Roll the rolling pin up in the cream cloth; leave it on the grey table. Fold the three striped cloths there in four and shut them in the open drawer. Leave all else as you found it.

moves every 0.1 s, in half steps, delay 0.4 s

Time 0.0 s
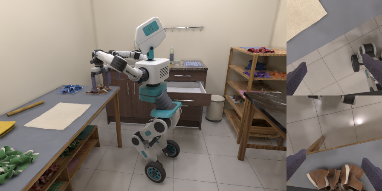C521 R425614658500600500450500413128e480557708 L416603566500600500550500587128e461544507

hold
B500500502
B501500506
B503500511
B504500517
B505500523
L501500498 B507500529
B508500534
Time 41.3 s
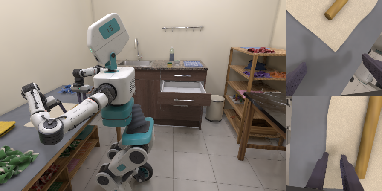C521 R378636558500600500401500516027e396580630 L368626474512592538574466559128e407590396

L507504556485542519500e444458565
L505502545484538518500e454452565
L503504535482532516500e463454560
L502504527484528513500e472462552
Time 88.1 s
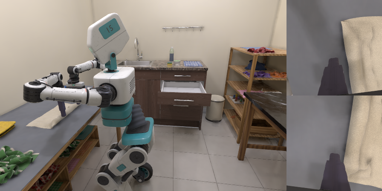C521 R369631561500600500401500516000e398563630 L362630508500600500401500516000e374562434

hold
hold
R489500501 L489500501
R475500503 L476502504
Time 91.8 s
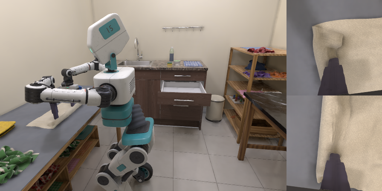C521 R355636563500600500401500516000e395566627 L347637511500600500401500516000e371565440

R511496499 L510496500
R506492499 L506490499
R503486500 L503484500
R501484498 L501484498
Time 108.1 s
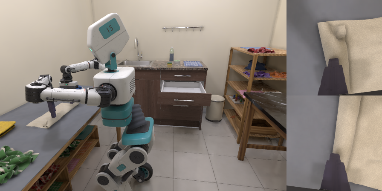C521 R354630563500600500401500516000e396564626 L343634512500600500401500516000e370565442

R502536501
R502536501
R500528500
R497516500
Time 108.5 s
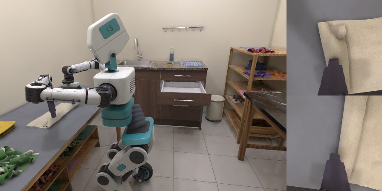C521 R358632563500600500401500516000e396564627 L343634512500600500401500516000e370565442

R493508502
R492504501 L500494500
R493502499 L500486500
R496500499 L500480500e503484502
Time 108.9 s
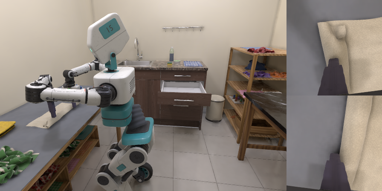C521 R358639563500600500401500516000e396567627 L343634512500600500401500516000e370565442

L500482500
L506486499
L515494497
L525496494
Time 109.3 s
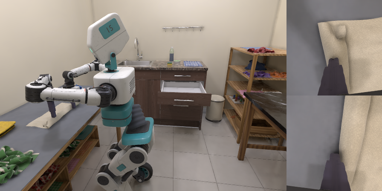C521 R356640563500600500401500516000e395568627 L343633512500600500401500516000e370565442

L531498496
L528498497
L521500496
L512508497
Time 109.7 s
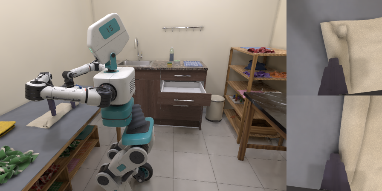C521 R356640563500600500401500516000e395568627 L344630511500600500401500516000e371562441

L506518499
L503530500
L503536500
L501534498
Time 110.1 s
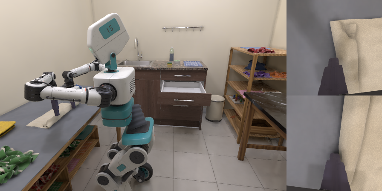C521 R356640563500600500401500516000e395568627 L350630511500600500401500516000e372562438

L498526499
L494516501
L490508503
L488504503
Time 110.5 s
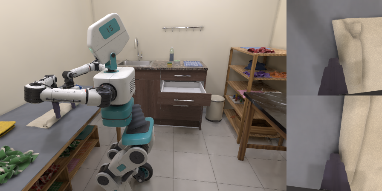C521 R356640563500600500401500516000e395568627 L351635511500600500401500516000e372565438

L488502503
L492500501
L497500500
hold
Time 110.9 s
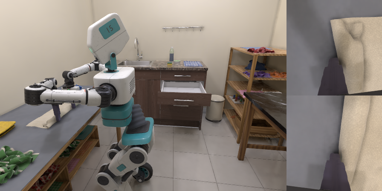C521 R356640563500600500401500516000e395568627 L350640511500600500401500516000e371567438

hold
hold
R494500501 L494500501
R490500503 L489500501
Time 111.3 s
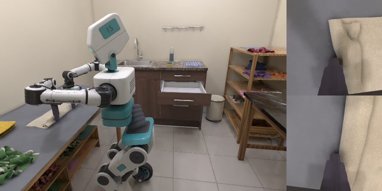C521 R356640563500600500401500516000e395568627 L348640511500600500401500516000e371567439

R490502503 L489500501
R492500501 L490500503
R489496501 L490496503
R489490501 L489490501e501488506
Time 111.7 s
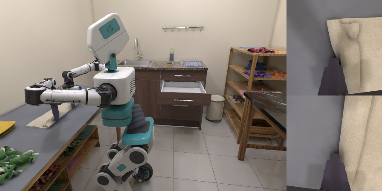C521 R356640563500600500401500516000e395568627 L348640511500600500401500516000e371567439

R488488503 L489488501
R488488503 L488488503
R488490503 L488490503
R486490502 L486490502
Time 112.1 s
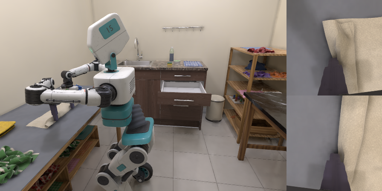C521 R353640563500600500401500516000e395568626 L345639511500600500401500516000e370567440

R486492502 L486492502
R485492503 L485492503
R485494503 L485494503
R485494503 L483494502
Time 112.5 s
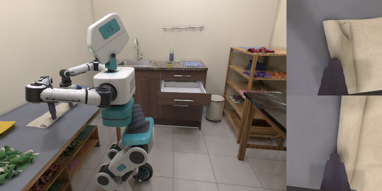C521 R351637564500600500401500516000e394567625 L343637512500600500401500516000e370566442

R483496502 L483496502
R483496502 L485498503
R483498502 L485498503
R483498502 L483498502
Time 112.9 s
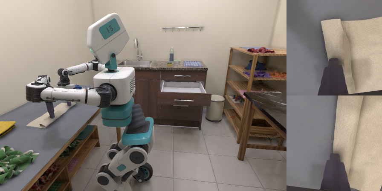C521 R347635564500600500401500516000e393567624 L339635512500600500401500516000e370565443

R483500502 L483500502
R485500503 L483500502
R485502503 L482500504
R485502503 L485500503
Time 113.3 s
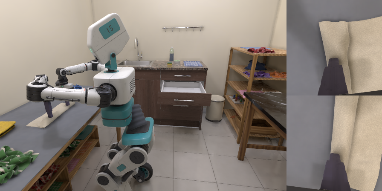C521 R344635565500600500401500516000e392567622 L336634513500600500401500516000e369565445

R490502503 L490500503
hold
hold
hold
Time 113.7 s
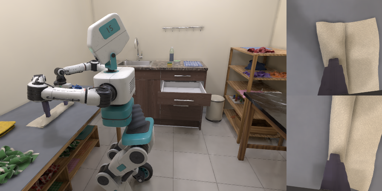C521 R341634565500600500401500516000e391567621 L333634513500600500401500516000e369566447

R500494500
R500486500 L500502500
R500480500
R500480500
R506488499
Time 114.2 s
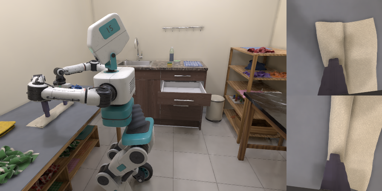C521 R339634566500600500401500516000e391567620 L331634514500600500401500516000e368566448

R515494497
R524496496
R528498497
R525500497
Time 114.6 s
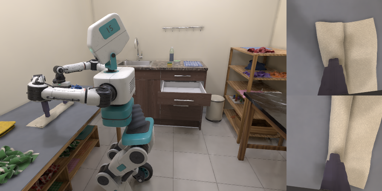C521 R340630566500600500401500516000e391565620 L331634514500600500401500516000e369566448

R520500498
R512508497
R504518498
R501532498
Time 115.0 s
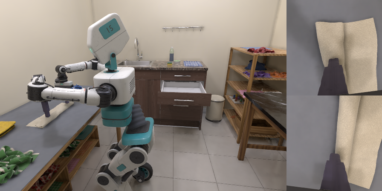C521 R345630565500600500401500516000e393565622 L331634514500600500401500516000e369566448

R503538500e499510502
R502536501
R499526502 L500500500
R494518501 L500494500
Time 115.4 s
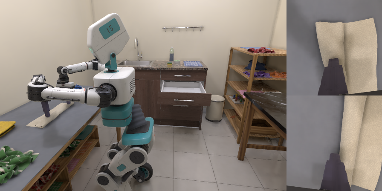C521 R347632564500600500401500516000e393565623 L331635514500600500401500516000e369566448

R492508501 L500484500
R489504501 L500480500
R489502501 L500482500
L508488499
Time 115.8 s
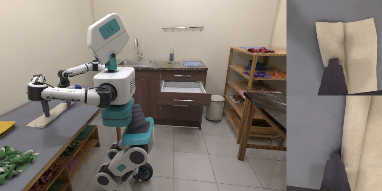C521 R347639564500600500401500516000e393568624 L331634514500600500401500516000e369566448

R497500500 L520494498
L531496494
L536498493e509488476
L535498494
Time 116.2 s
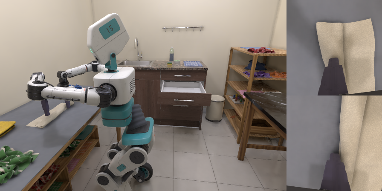C521 R345640565500600500401500516000e392569623 L331631514500600500401500516000e369565448

L527500495
L514510498
L506518499
L503530500
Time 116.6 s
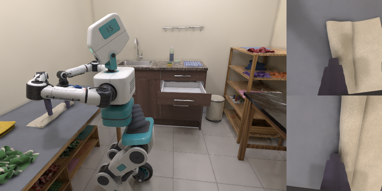C521 R345640565500600500401500516000e392569623 L338630512499600500401499516000e370563444

L503536500
L500534500
L498528499
L492516501
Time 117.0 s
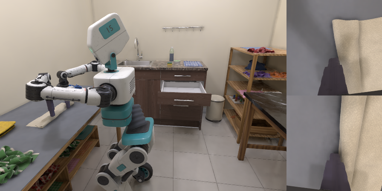C521 R345640565500600500401500516000e392569623 L341632512500600500401500516000e370563443

L483508502
L479504504
L479502504
R497500500 L482500504
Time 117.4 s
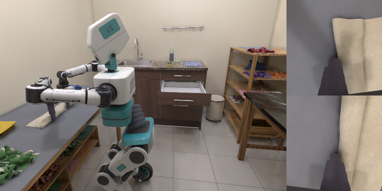C521 R345640565500600500401500516000e392569623 L341639512500600500401500516000e370567442

R494500501 L488500503
R492496501 L492496501
R489492501 L489492501
R489488501 L489488501
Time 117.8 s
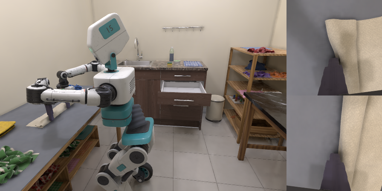C521 R345640565500600500401500516000e392569623 L337640513500600500401500516000e369568445

R488488503 L490488503
R488490503 L488490503
R488492503 L488492503
R489492501 L488492503
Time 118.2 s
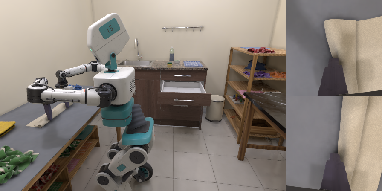C521 R343639565500600500401500516000e392568622 L335639513500600500401500516000e369568446

R487492500 L488492503
R486494502 L486492502
R486496502 L486494502
R488496503 L486496502
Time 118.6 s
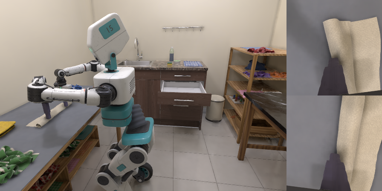C521 R340637566500600500401500516000e391568621 L332637514500600500401500516000e368567447

R485496503 L486496502
R485496503 L486496502
R486498502 L485498503
R486498502 L485500503
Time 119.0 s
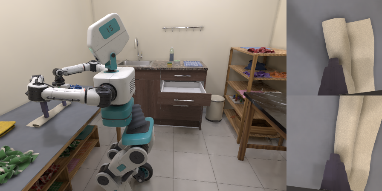C521 R337635566500600500401500516000e390567619 L329635514500600500401500516000e368567449

R485498503 L485500503e500492513
R485500503 L486500502e499496512
R485500503 L485500503e499502512
R483500502 L485500503
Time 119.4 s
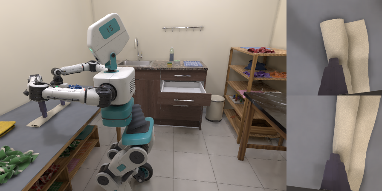C521 R334635566500600500401500516000e389567617 L326634514500600500401500516000e368567452

R486500502 L486500502
R492502501 L490500500
hold
hold
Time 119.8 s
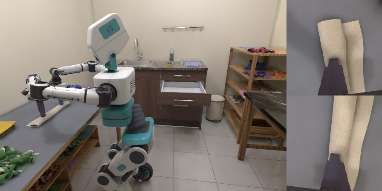C521 R331634567500600500401500516000e388568615 L323634515500600500401500516000e367567454

hold
R499492502 L500502500
R499484502 L500504500
R500480500
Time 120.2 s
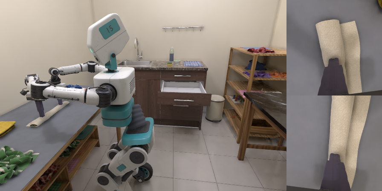C521 R329634567500600500401500516000e388568614 L321634515500600500401500516000e367567456

R501482498 L500502500
R507488498
R514494498
R521496496
R527496495
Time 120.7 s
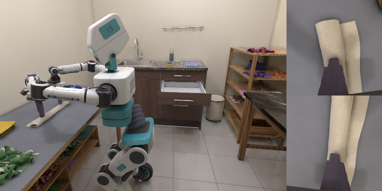C521 R329632567500600500401500516000e388567613 L321634515500600500401500516000e367567456

R525498497
R520502498
R511510499
R506520499
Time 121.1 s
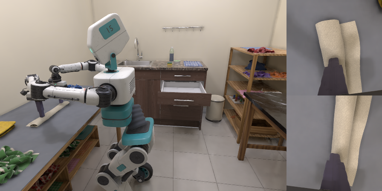C521 R332630567500600500401500516000e389566615 L321634515500600500401500516000e367567456

R503532500
R500538500
R500536500
R500528500 L500500500
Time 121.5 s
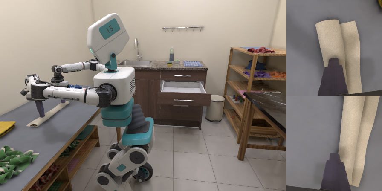C521 R336630566500600500401500516000e390565618 L321634515500600500401500516000e367567456

R496516499 L500494500
R492508501 L500486500
R492504501 L499480502
R492502501 L502480501
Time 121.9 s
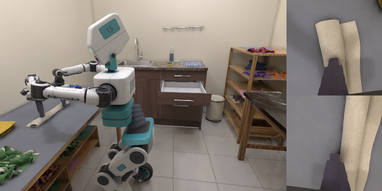C521 R336638566500600500401500516000e390569619 L321634515500600500401500516000e367567456

R494502501 L508486499
L518492496
L528496494
L533498493
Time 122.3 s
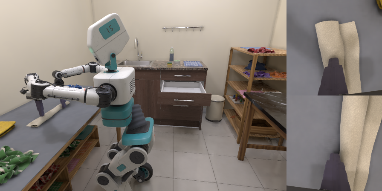C521 R335640566500600500401500516000e389570618 L321632515500600500401500516000e367566456

L532500495
L525502497
L514508498
L506518499
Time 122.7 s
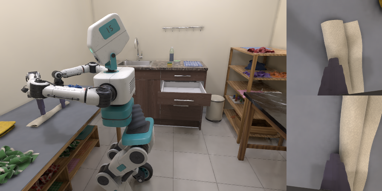C521 R334640566500600500401500516000e389570617 L324630515500600500401500516000e368565453

L503532500e498508499
L501538498e497508500
L501534498
L500528500
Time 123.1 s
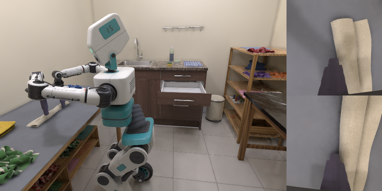C521 R334640566500600500401500516000e389570618 L330630514500600500401499516000e369565449

L493518502
L485508503
L482502504
R499500502 L482500504
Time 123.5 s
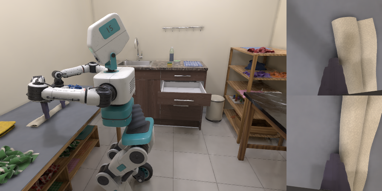C521 R334640566500600500401500516000e389570618 L330637514500600500401500516000e368567449

R496500502 L485500503
R493500502 L489500501
R492496501 L492496501
R490492500 L490492503
